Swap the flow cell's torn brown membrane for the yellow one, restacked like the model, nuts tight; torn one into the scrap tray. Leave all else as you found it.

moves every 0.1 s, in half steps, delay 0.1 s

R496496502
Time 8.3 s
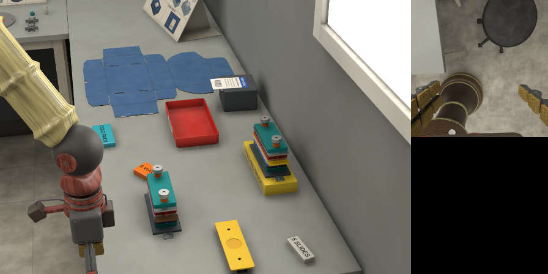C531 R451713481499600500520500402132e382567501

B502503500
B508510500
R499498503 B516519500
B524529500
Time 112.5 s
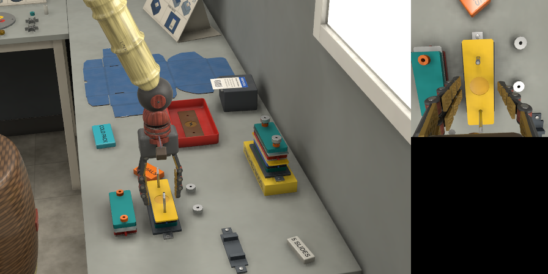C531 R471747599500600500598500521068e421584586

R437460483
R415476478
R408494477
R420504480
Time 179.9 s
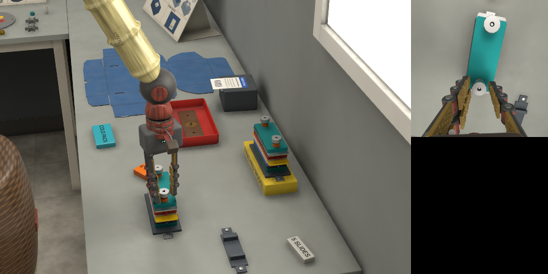C531 R475737586500600500586501552034e419579577

R498496496499380498500
R497496499499388498500
R497498499500426500500
R499498498500476500500
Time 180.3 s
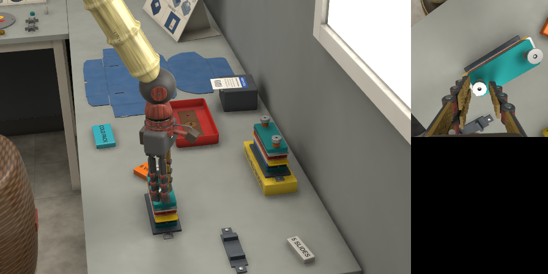C531 R475737586500600500521500598034e418578577

R499498498500540500500
R499496498502590499500
R499496498502616499500
R499496498502620499494
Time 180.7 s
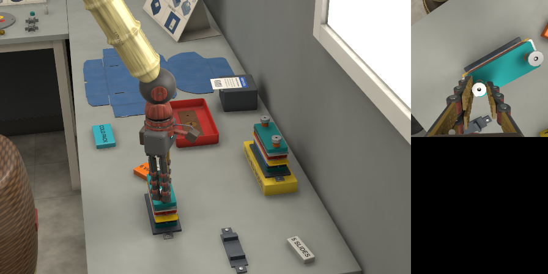C531 R475737586500600500536500593025e418579577

R499496498502620499500
R499496498502620499500
R499496498502620499500
R499496498502620499500
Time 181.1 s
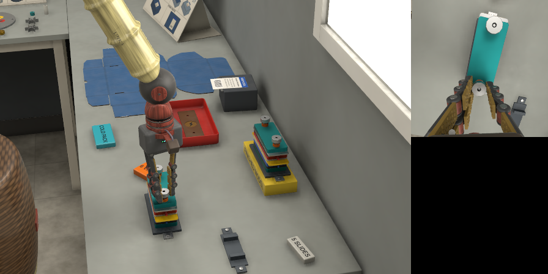C531 R475737586500600500593500536024e418579577

R497496499502620499500
R497496499502620499500
R497496499502620499500
R497496499502620499500
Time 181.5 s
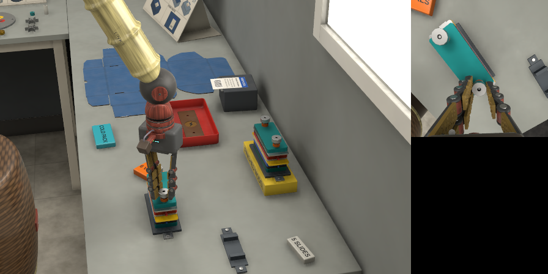C531 R475737586500600499589500455024e419579577

R497496499502620499500
R497496499502620499500
R497496499502620499500
R500496500502620499500
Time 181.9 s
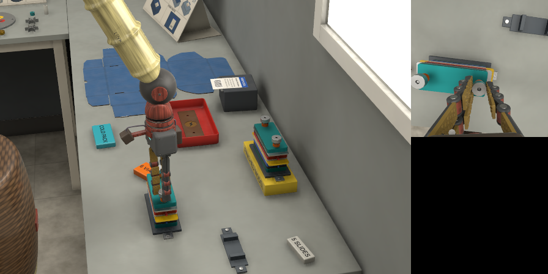C531 R475737586500600499527500404024e419579577

R500496500502620499500
R500496500502620499500
R500496500502620499500
R500496500501620497500
